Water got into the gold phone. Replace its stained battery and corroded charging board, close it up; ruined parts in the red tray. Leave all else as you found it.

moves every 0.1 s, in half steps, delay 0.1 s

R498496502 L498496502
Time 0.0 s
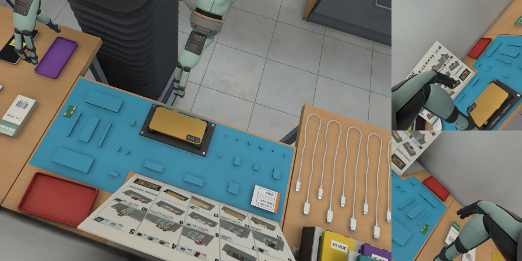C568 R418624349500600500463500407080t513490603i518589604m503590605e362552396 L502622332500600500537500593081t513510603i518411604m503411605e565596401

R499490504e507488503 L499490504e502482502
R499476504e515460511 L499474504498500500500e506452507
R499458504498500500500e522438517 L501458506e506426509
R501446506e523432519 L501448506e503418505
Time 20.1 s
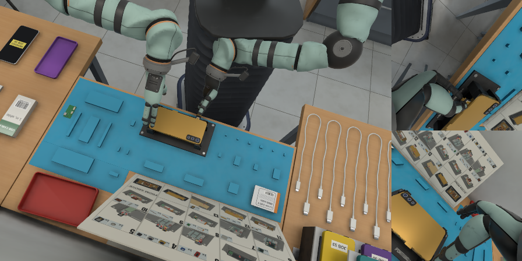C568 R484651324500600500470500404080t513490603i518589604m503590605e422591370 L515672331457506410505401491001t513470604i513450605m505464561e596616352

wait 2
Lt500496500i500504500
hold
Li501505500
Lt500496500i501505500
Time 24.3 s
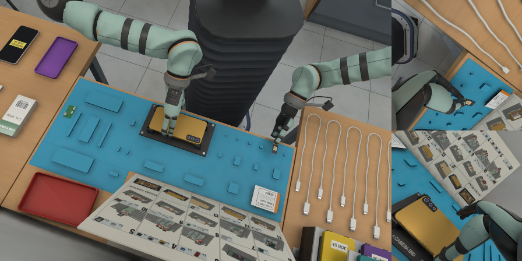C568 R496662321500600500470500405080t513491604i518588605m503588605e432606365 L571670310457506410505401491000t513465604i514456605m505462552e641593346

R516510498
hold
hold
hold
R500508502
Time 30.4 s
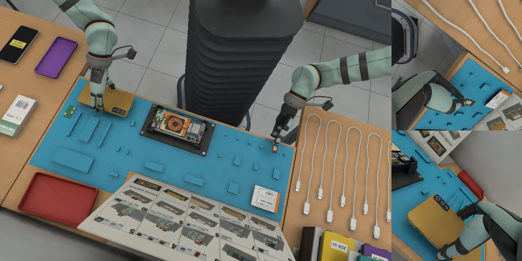C568 R442675341502600500469500405070t513499605i518581606m503581605e412572391 L571670310457506410505401491000t514465604i514456605m505462552e641593346

R495516505e502516498
R500506502e500512502 L502498502
Re500504500
hold
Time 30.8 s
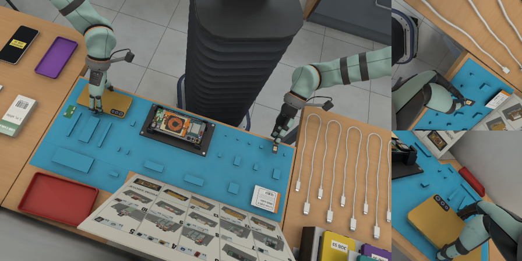C568 R441677341501600499469500405070t513499605i518581606m503581605e412574391 L572670310457506410505401491000t514465604i514456605m505462552e641593346

hold
R500500502t501527500i499483501m501490500
Rt500509501i500494501m500497500
Rt500499500i500501500m500501500
Rt500499500m499502500
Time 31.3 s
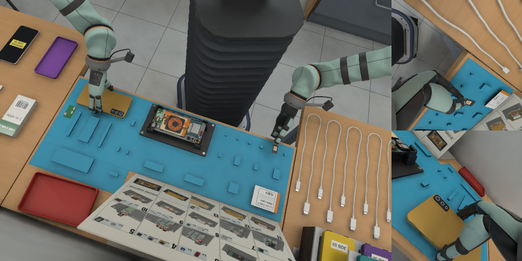C568 R441677341501600499469499405072t513497605i518581606m504582605e412574391 L572670310457506410505401491000t514465604i514456605m505462552e641593346

Rt500499500i500502500m500502500
Ri500502500m500503500
hold
hold
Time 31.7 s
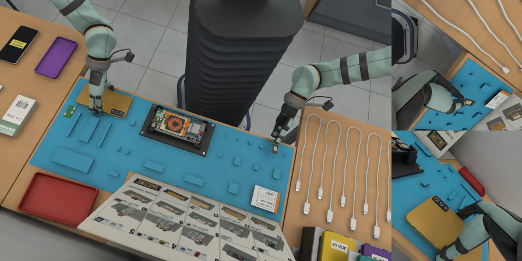C568 R441677342501600499469500405076t513495605i518584606m504583605e412574391 L571670310457506410505401491000t514465604i514456605m505462552e640593346

Rm499503501
Rm499504501
hold
hold
hold
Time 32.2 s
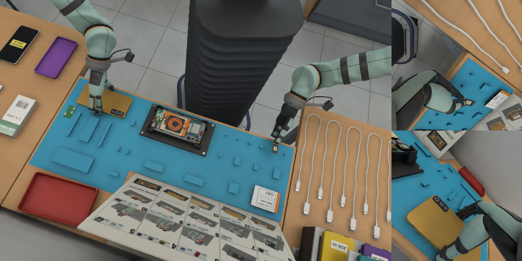C568 R441677342501600499469499405076t513495605i518584606m503584606e412574391 L572670310457506410505401491000t514465604i514456605m505462552e640593346

Rm500503500
R502498500
R502492500
R500484502m500503500
R500472502m500499500
R502464502t500499500m500499500
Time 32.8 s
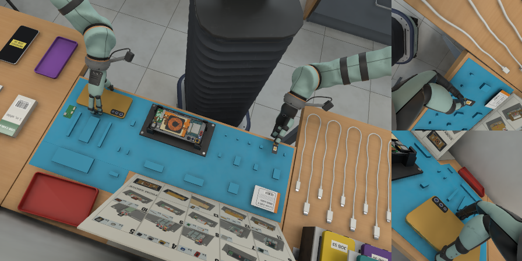C568 R441676341501600499469500405078t513495605i518584606m503587606e412572391 L571670310457506410505401491000t514465604i514456605m505462552e640593346

R502474502i500501500
Rt500498500
Ri500501500
hold
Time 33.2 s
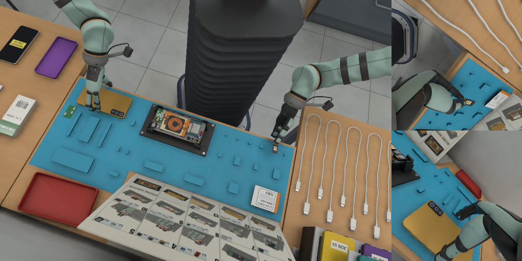C568 R441671341501600500469500405079t512494604i518585606m503586606e412568391 L571670310457506410505401491000t514465604i514456605m505462552e641593346

Rt500499500i500501500
R502490502
R503482503
R502474502
R502470502
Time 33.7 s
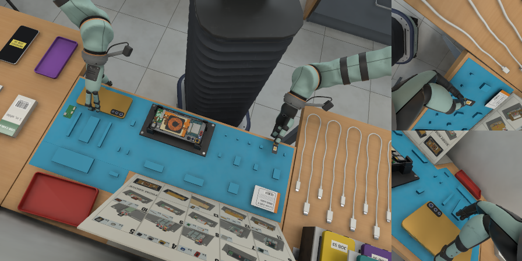C568 R441669341501600500469500405080t512492604i518585605m503586606e412565391 L571670310457506410505401491000t514465604i514456605m505462552e641593346

R500478502
hold
hold
hold
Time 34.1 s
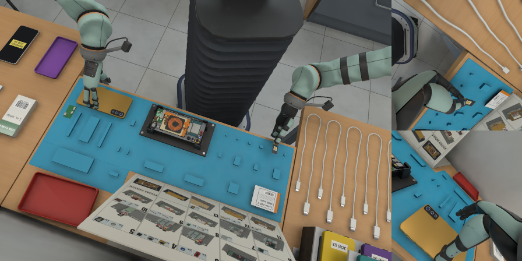C568 R441666341502600500469500405080t512492604i518585606m503586606e413563391 L571670310457506410505401491000t514465604i514456605m505462552e641593346

Rm500499500
Rt500499500i498502499m500486498
Rt501498500i497503499m501464487
Rt500497499i496504498m502455467
Rm502467462
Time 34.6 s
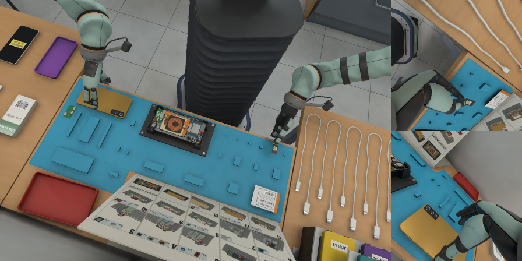C568 R441666341501600500469500405065t513491604i515587605m504551592e413563391 L571670310457506410505401491000t514465604i514456605m505462552e641593346

Ri498502499m501486471
hold
Rm500499495
hold
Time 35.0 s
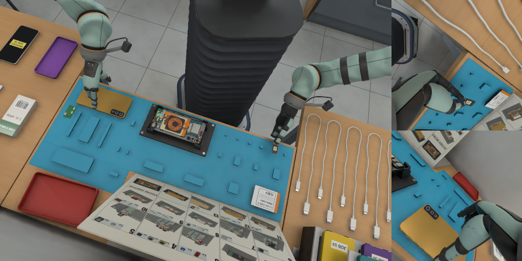C568 R441666341501600500469500405059t513490603i513587605m505537563e413563391 L571670310457506410505401491000t514465604i514456605m505462552e641593346

hold
hold
R510496500t500508501i499496500
R518494498t500514501i499490500
R525494494t500515501i500488500
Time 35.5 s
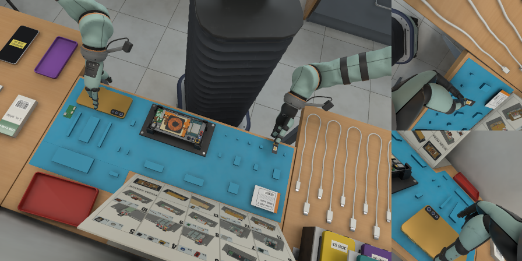C568 R442666341501600500469500405050t513497604i512581606m505537563e413563391 L571670310457506410505401491000t514465604i514456605m505462552e641593346

R533494493t500512500
R543494492t500512500i500492500
R549494489t500513500i500489500
R553492488t500512500i500488500
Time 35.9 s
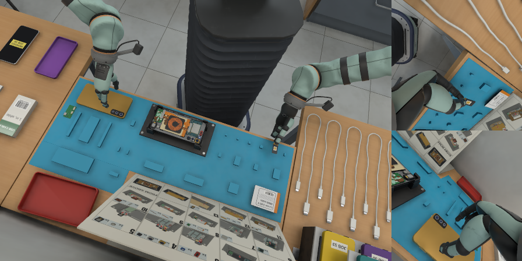C568 R451665338501600500469500405028t513512605i513569606m505537563e413569389 L571670310457506410505401491000t514465604i514456605m505462552e641593346

R555492488t500509500i500489500e506540480
R558492485t500507500i500495500e507542476
R558492485t500503500i500494500e511548475
R557492487500498502500t500499500i500498500e513548475
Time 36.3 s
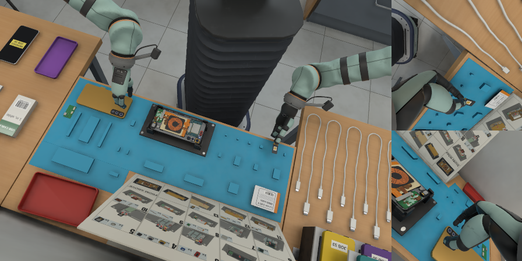C568 R463664335501600500469500405014t513521605i513559606m505536562e414579384 L571670310457506410505401491000t514465604i514456605m505462552e641593346

R557494487t501507498i501490498m500500499
R556492485t500502500i500498500m501500500
R557492487t500506499i500494499m500500499
R555492488t499498501i499503501m500500501
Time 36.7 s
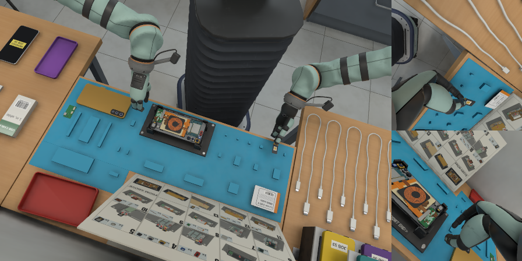C568 R476663332500600500470500405007t513525604i513553605m506536562e418590379 L571670310457506410505401491000t514465604i514456605m505462552e641593346

R551494489
R543498490
R533502493t500499500i500501500
R523506495e517522484
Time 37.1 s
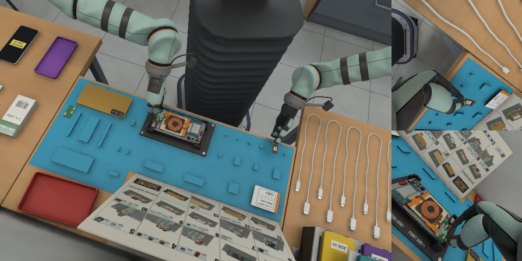C568 R485663329500600500470500405010t512523605i513556606m505536563e423599374 L571670310457506410505401491000t514465604i514456605m505462552e641593346

R516510496e513516487
R508506500
hold
hold
